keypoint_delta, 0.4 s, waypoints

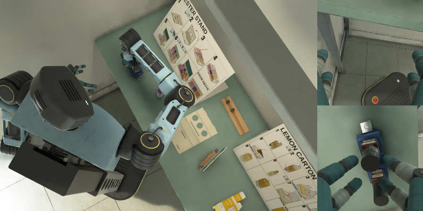R -106 1277 535, 0 100 3, -97 1 -25, 31, tips 19 -24 131, 19 24 131, -19 20 130, -19 -20 130. L -341 1376 479, 72 64 26, 49 -21 -85, 112, tips 19 66 131, 19 -66 131, -19 -66 131, -19 66 131. Base. Camera 2177, 0 97 24, 100 0 0

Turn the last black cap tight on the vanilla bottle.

R494500497482500517512500480t500500500i500500500m500502501r500497501 L500500500 B500500500
